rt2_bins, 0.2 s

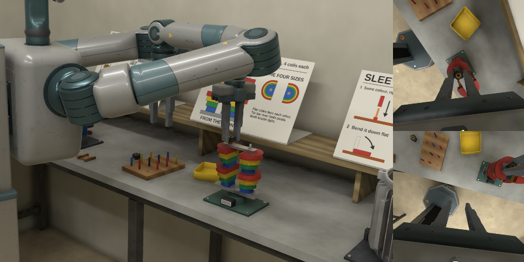R 382 -108 263, 0 0 -100, 36 -93 0, 43. L 576 -204 209, 0 0 -100, 99 -11 0, 30. Base. Camera -483 -1404 707, 58 76 -29, 80 -60 5

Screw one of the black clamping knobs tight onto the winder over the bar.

0 128 128 128 128 128 128 169 129 128 128 128 128 41 255 128 128 128
